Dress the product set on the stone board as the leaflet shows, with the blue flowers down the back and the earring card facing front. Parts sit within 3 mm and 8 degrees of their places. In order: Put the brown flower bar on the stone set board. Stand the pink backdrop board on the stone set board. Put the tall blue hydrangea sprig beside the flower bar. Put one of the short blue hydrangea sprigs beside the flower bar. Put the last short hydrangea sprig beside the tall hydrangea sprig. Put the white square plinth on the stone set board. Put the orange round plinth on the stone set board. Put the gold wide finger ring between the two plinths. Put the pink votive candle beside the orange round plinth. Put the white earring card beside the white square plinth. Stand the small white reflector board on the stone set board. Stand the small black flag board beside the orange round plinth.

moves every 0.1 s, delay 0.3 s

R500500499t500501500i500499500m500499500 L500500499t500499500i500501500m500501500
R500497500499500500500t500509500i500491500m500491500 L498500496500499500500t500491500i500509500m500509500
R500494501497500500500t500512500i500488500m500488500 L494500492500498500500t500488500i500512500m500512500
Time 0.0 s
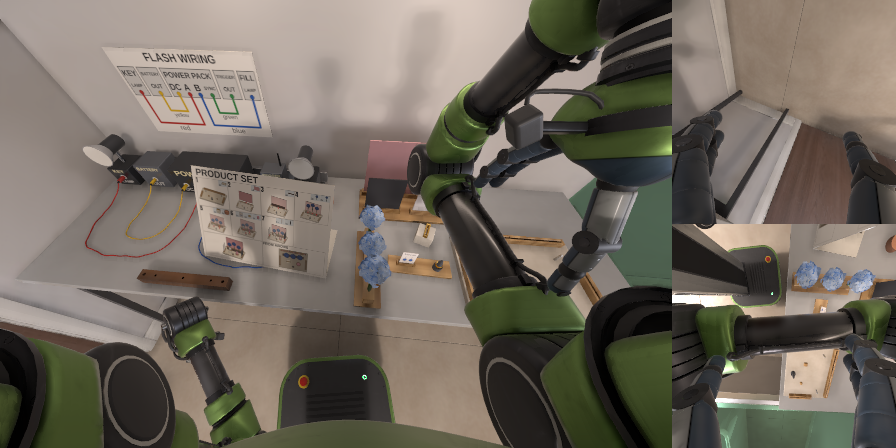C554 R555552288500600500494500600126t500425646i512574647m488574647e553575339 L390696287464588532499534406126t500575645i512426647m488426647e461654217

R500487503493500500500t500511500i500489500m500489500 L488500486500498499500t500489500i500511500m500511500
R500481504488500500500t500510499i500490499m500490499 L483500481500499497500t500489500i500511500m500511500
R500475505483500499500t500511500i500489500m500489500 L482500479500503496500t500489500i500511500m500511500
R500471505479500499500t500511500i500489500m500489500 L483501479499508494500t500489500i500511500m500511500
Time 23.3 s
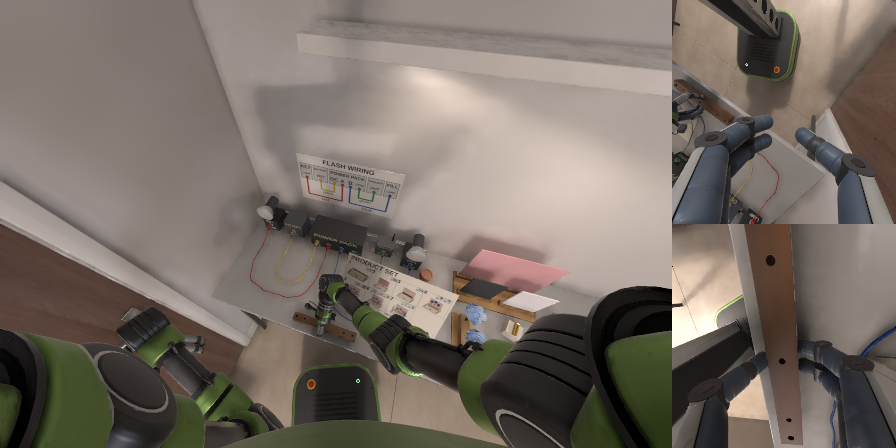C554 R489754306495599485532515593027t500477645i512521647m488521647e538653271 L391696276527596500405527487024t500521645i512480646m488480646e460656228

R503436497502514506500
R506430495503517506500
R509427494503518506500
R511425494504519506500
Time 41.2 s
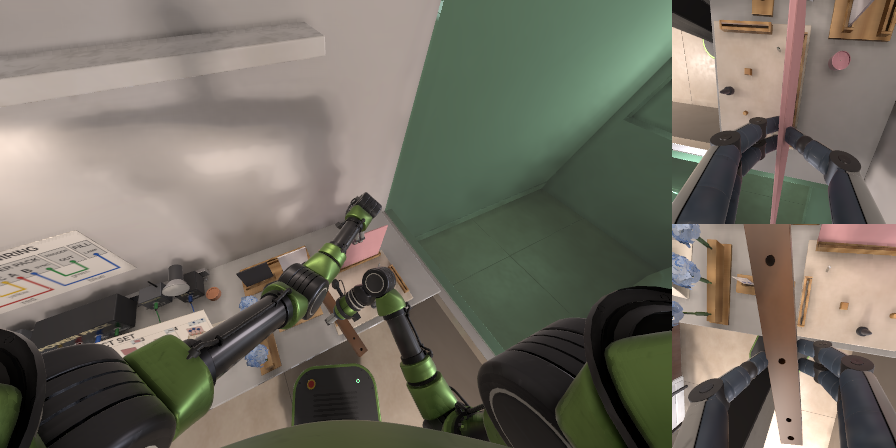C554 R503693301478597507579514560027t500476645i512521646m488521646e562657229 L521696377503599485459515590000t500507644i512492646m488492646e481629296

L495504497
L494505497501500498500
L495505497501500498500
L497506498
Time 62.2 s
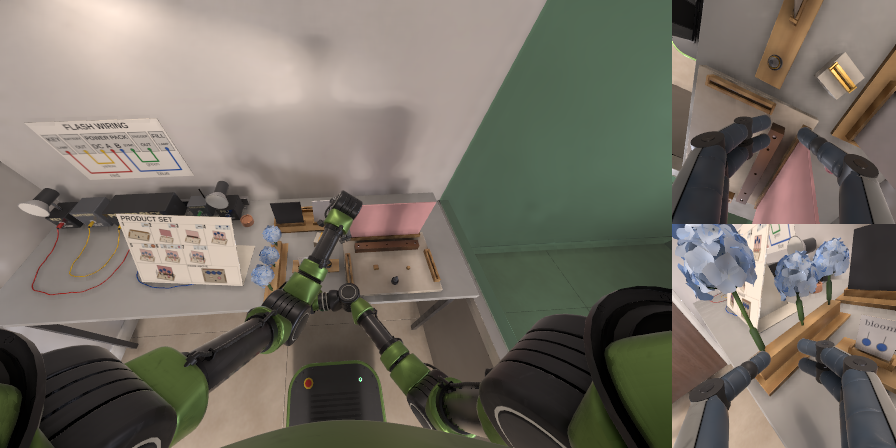C554 R456701326419528551556511582029t500477645i512523646m488523646e555658244 L506683374507600495461508592029t500524646i512478646m488478646e469642285

R492501494505495500500
hold
R498500498501499500500
hold
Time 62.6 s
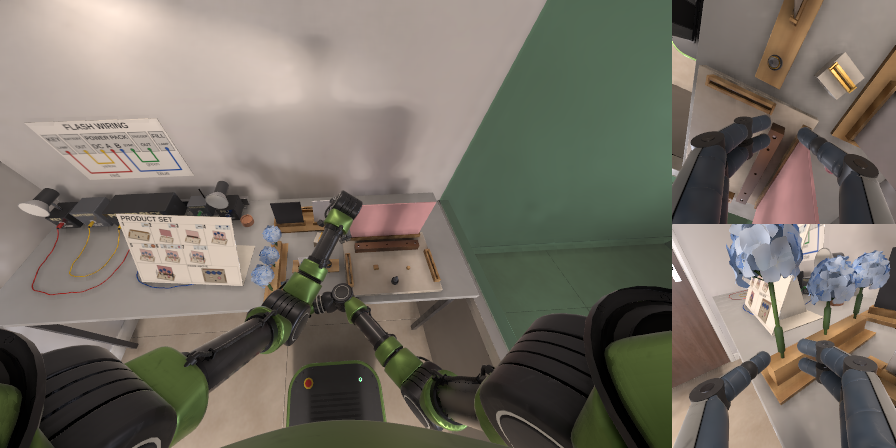C554 R450702322413521545546501589029t500477645i512523646m488523646e553658248 L506683374507600495461508592029t500524646i512478646m488478646e469642285

hold
hold
R498499501500500499500
R494499503499500499500
R488500506499500498500
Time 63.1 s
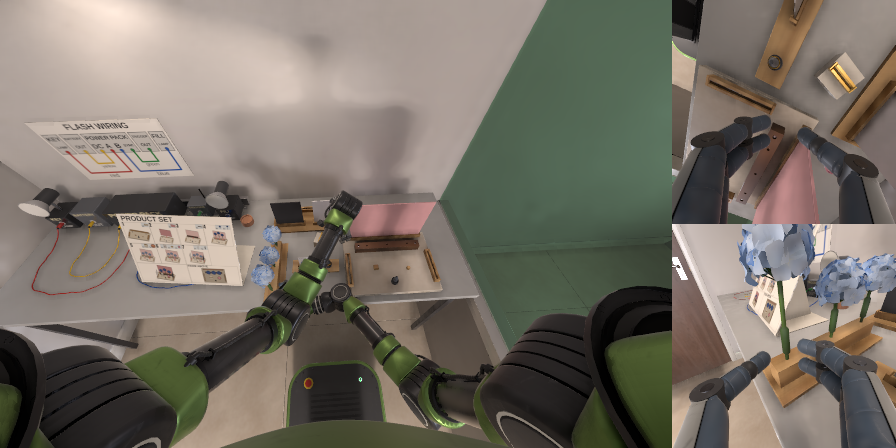C554 R450702322413521544545500589029t500477645i512523646m488523646e553658248 L506683374507600495461508592029t500524646i512478646m488478646e469642285

R483502509
R480503510499500498500
R480504510
R483503508
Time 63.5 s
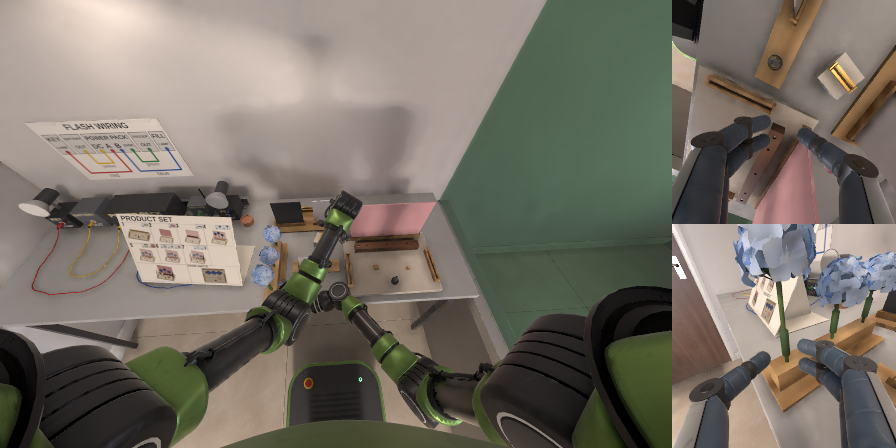C554 R447702324413522544545500589029t500477645i512523646m488523646e551658250 L506683374507600495461508592029t500524646i512478646m488478646e469642285

R488503505
hold
hold
hold
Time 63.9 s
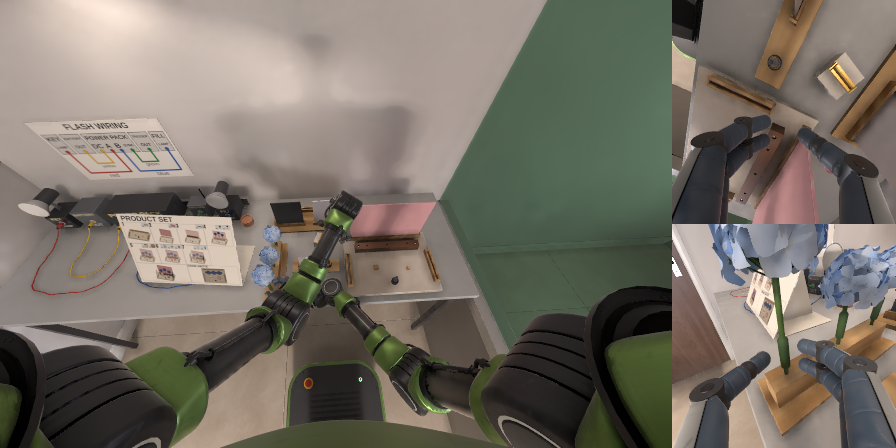C554 R441703327413524544545500589029t500477645i512523646m488523646e547657255 L506683374507600495461508592029t500524646i512478646m488478646e469642285

hold
Rt500505500i500496500m500496500
hold
Rt500505500i500496500m500496500
Rt500505500i500495500m500496500
Rt500505500m500496500
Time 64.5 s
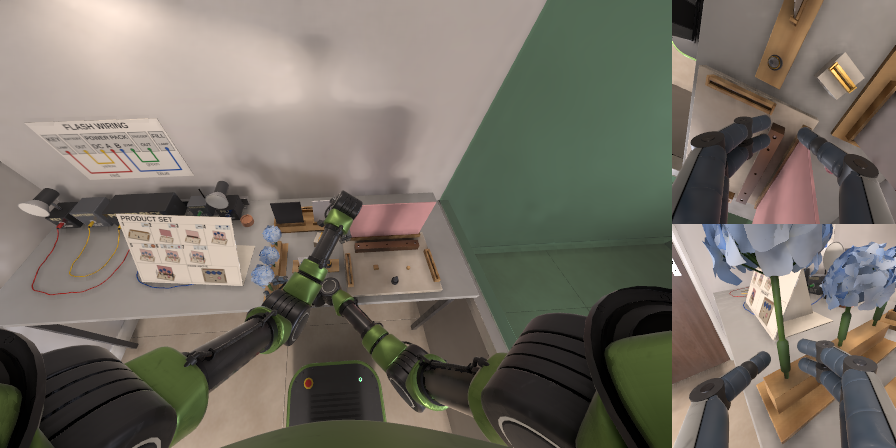C554 R441703327413524544545500589026t500479645i512521646m488521646e547657256 L506683374507600495461508592029t500524646i512478646m488478646e469642285

Rt500505500i500496500m500496500
Rt500505500i500495500m500496500
Rt500505500m500496500
Rt500499500i500495500m500496500
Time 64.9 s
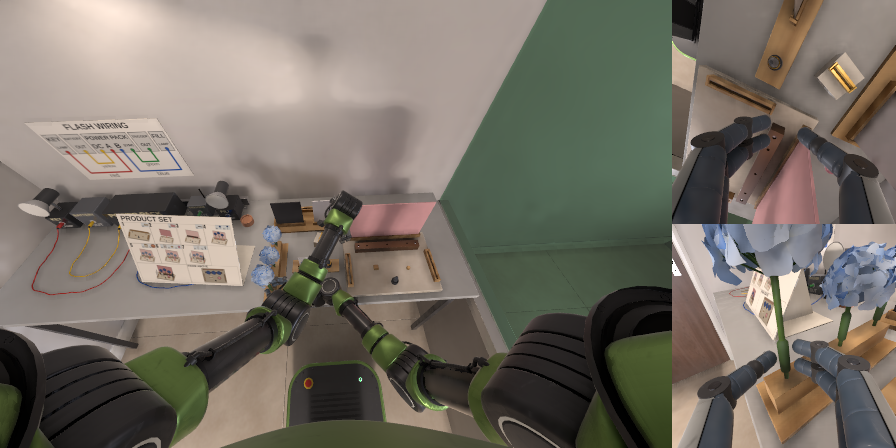C554 R441703327413524544545500589015t500485645i512516646m488517646e547657256 L506683374507600495461508592029t500524646i512478646m488478646e469642285

Rt500499500i500499500m500498500
Rt500506498i500497499m500497499
Rt500512495i500495497m500495497
Rt500515493i500491496m500492496
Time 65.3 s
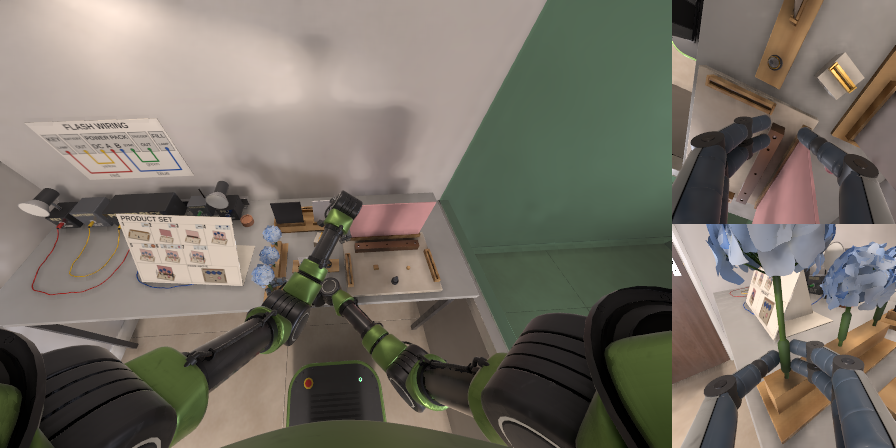C554 R441703327413524544545500589010t500486646i512513647m488513647e547657256 L506683374507600495461508592029t500524646i512478646m488478646e469642285

Rt500513494m500491496
R499498499 L498499499500499499500
R499496500 L496498499499497498500
R499491500t500511496 L492497499498494496500
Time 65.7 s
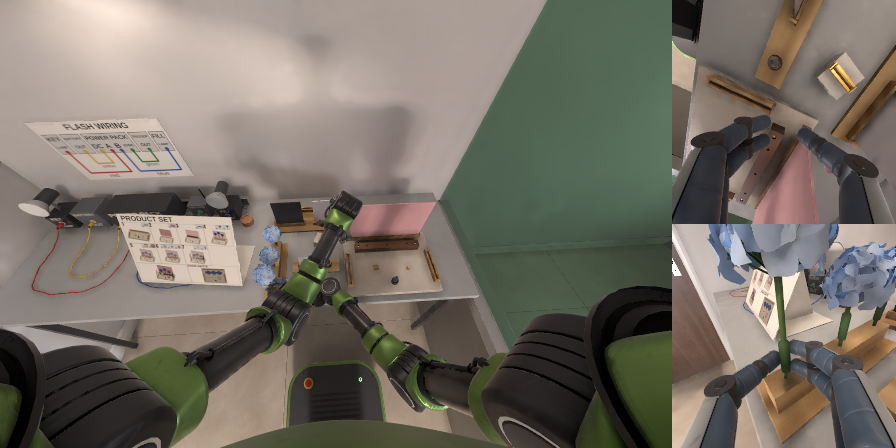C554 R441703327413524543545500589006t500490645i512513646m488513646e547657256 L506683374507600495461508592029t500524646i512478646m488478646e469642285

R500486499 L487496499497491493500
R500481499 L483495498495487490500
R500477499 L479494498494484488500
R504475501 L478492497493482486500
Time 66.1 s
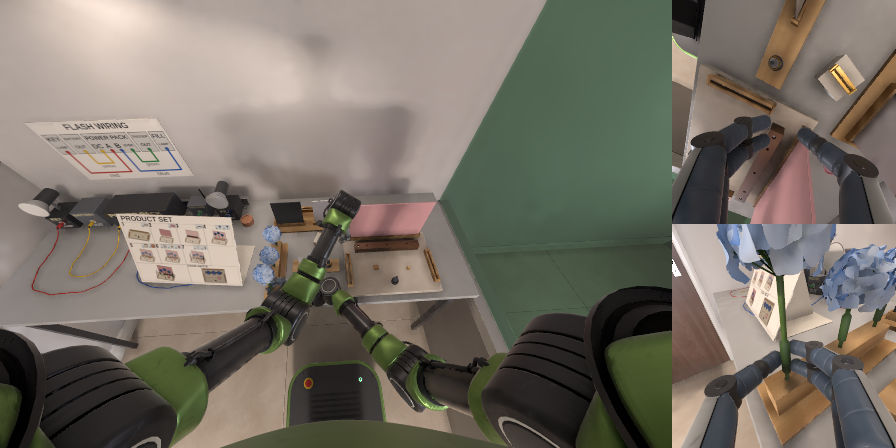C554 R440702327413524544545500589005t500490644i512513646m488513646e547657255 L505683374510599494458510590029t500524646i512478646m488478646e468643285

R510475502500501501500 L478491497493481484500
R521480504500502500500 L480490496492481483500
R534486506501503500500 L481489496492481483500
R546493506501504500500 L482488495492481483500
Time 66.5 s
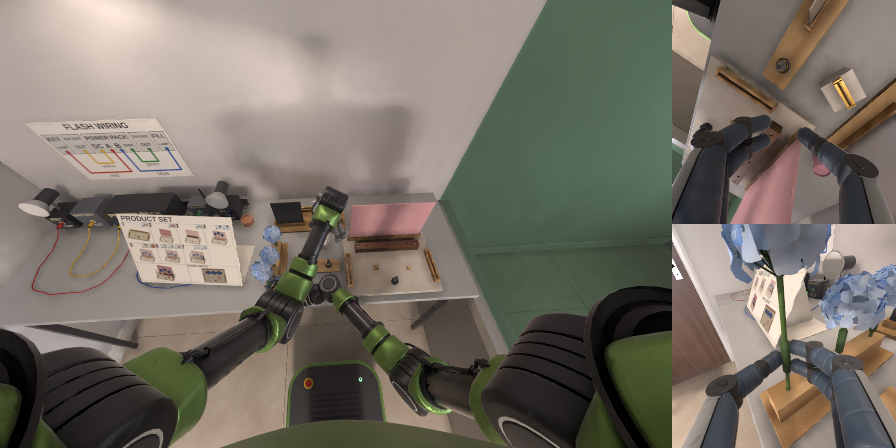C554 R441695327413524543545500589005t500491645i512512646m488513646e549658253 L499681373524597490446522581029t500524646i512478646m488478646e463644286

R555500506501504499500t500509496i500490496m500491497 L483488494493481483500
R558503504501504499500 L484488493493481483500
R554505503501504499500 L484488493492482483500
R544504501501504499500 L484488493492482483500
